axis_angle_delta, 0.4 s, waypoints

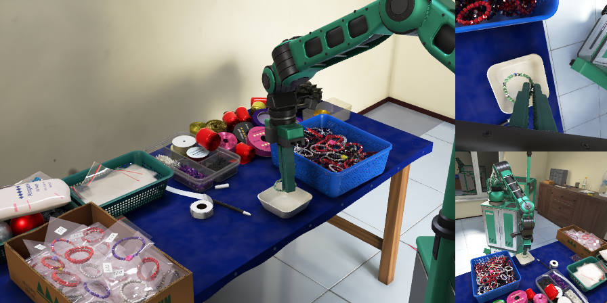R 761 403 622, -22 -9 -97, -90 -37 24, 7. Camera -621 516 1509, 87 2 -49, 2 -100 -1

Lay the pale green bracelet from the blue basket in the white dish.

position: -0.1 0.0 -0.7; rotation: 0.86 -0.52 0.01 0.2; gripper: 0.7
